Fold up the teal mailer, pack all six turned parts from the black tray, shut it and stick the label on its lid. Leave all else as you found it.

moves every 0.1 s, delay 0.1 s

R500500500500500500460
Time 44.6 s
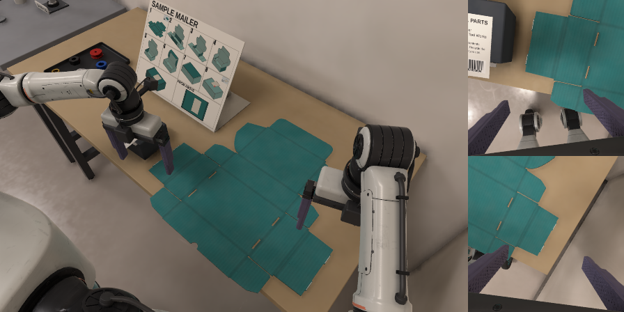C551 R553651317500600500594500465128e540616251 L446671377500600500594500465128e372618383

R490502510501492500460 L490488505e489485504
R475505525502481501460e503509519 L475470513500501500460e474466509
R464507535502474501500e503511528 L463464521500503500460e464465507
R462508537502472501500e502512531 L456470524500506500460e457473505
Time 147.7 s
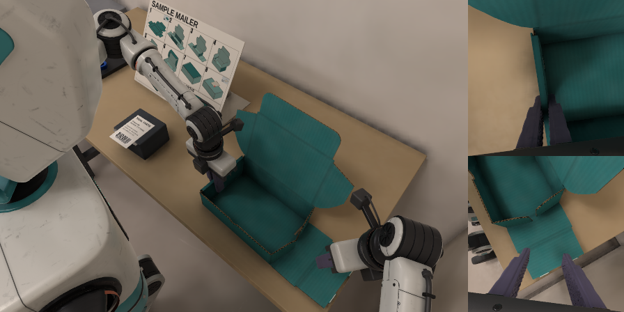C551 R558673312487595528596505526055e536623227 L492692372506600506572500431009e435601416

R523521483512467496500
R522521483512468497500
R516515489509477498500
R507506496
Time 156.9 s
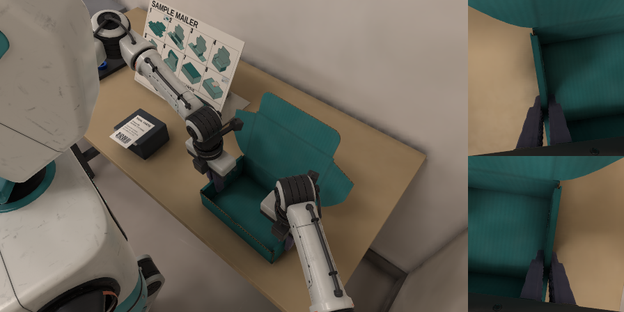C551 R536694331506600506573500432009e541632252 L492692372506600506573500432009e435602416

R499520499
R499519499
R499517499499501501500
hold
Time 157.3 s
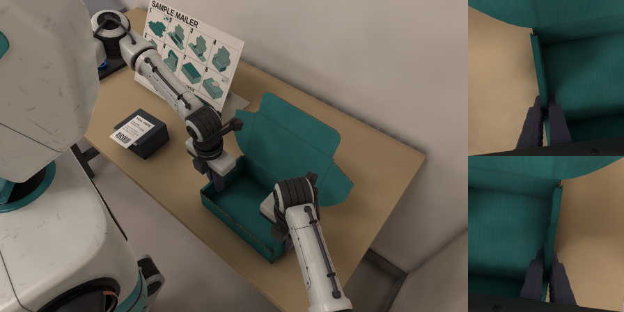C551 R536695331507599507573499432009e540633252 L492692372506600506573500432009e435602416

hold
R499508499499501501521
R499502499
R499501500
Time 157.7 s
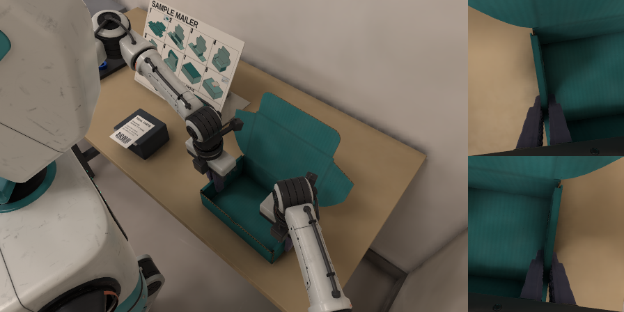C551 R536695331508599507573499431012e540633252 L492692372506600506573500432009e435602416

R499496500
R499471501500500501500
R501447501500498501534e507475504
R505446500500487501500
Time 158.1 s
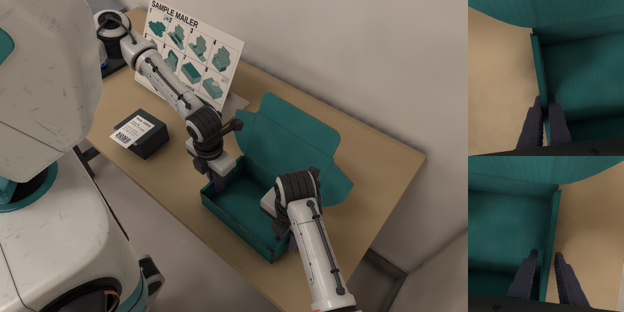C551 R536684331506600507573500432051e542628253 L492692372506600506573500432009e435602416

R510457498500475502500
R514471498500468503500
R515482498501464503500
R516487497501463503500
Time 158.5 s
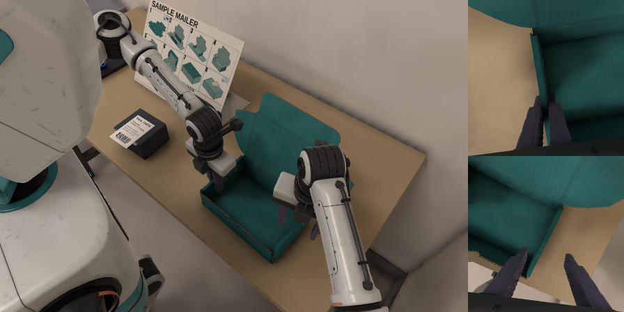C551 R541669330499600509596504471064e543622252 L492692372506600506573500431009e435602416

R518488497501462503500
R522490498501462503500
R526493499502462503500
R531496499502462504500
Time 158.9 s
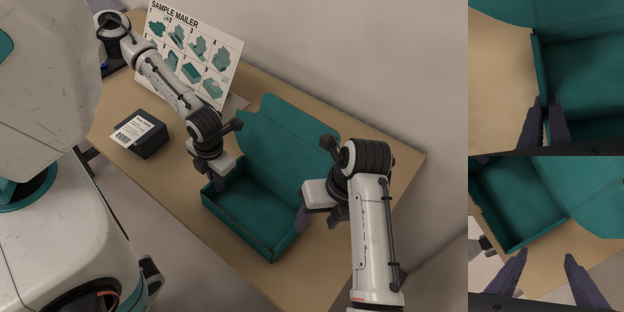C551 R550665329488599507596509528064e543619254 L492692372506600506573500431009e435602416

R536498500502463503500
R539502508505467499500
R538505517508474496500
R525504525505485497500
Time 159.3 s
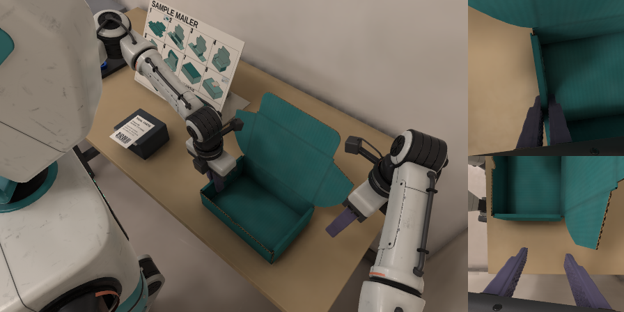C551 R566665333483598508571507570064e544617264 L492692372506600506573500431009e435602416

R507502530
R485502528499499499500e497497521
R471504519498500500500e498502508
R473500501498499501500e501502496
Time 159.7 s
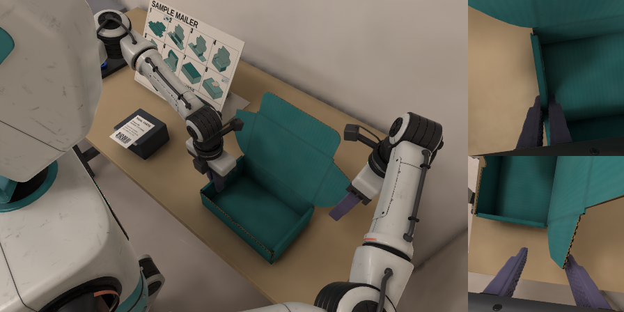C551 R562666344483598506567507574064e542616273 L492692372506600506573500431009e435602416

R481495485498499502500
R484493481e503499477
R480495485502501499500e503497471
R476498492508502493500e502500462
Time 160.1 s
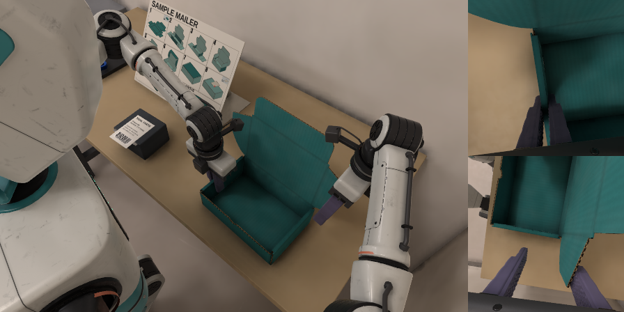C551 R555664338482598505567508574064e543617267 L492692372506600506572500431009e435602416

R472502498513503488500e499506456
R470504505514503485500e498507465
R471505513513502484500 Le502497498
R476507521511501484500
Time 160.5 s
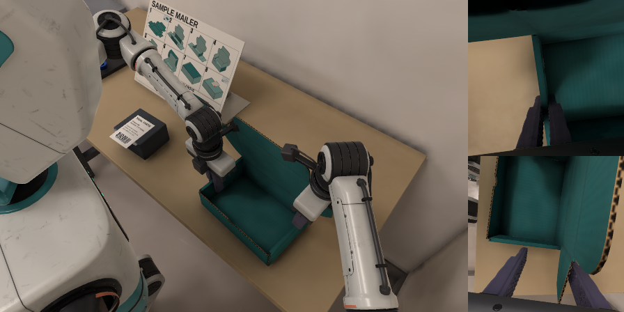C551 R542665339507596526569476568064e543618249 L491692372506600507572501430009e435601416

R482507526509501485500
R487512529505500487500
R492517532499498488500
R497521532494498490500
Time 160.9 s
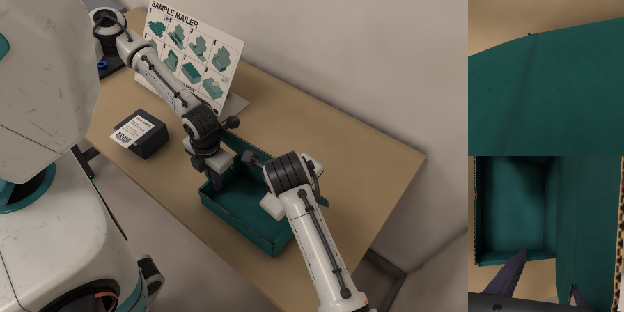C551 R540664349525588540565454560064e543620252 L490692374507600506574499433011e433601417

R495524526489498493500
R473525505482498502500 L506500491500504502495
R449525485476497510507 L506500491
R443532480475495515500 L508500490499504501494
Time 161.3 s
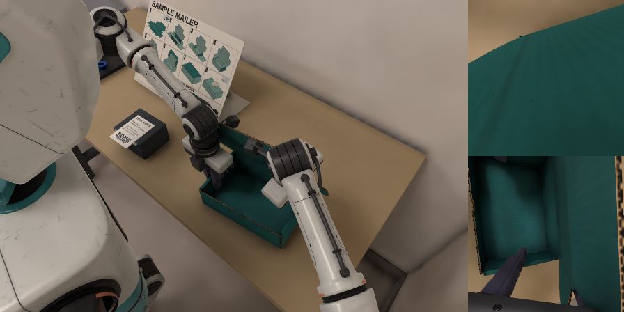C551 R538664352519591537568461563069e543621257 L489692375505600508575501433014e433601417

R446544485476493520500
R509500504501501496494 L503501501499499501494
L504501500499498500500
L502501500500499501495
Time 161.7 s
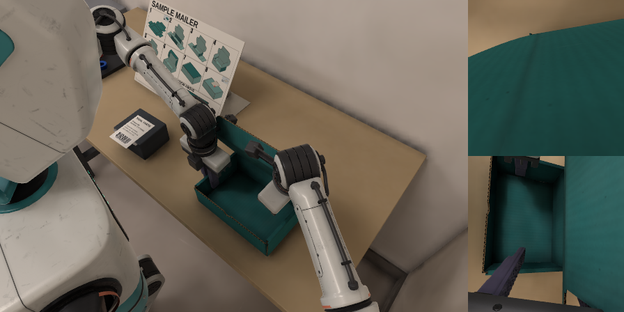C551 R535664350511591539571466562072e543622253 L488692376505600508575502434012e431601418

hold
L502501498
hold
R507504495
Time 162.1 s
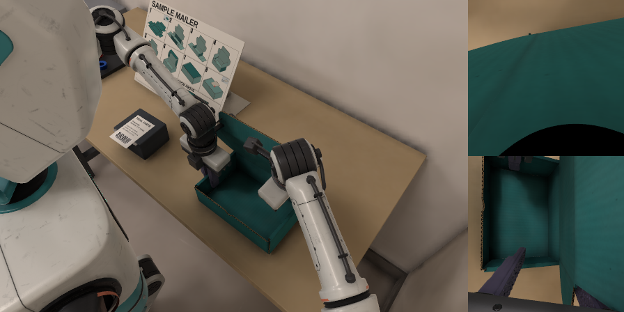C551 R534663350511592537570466563070e543621255 L488692376506600508575501434011e431601418

R520501489
R532499489490496502500
R538497494485492508500
R536499501483492511500 L500501501500500501500
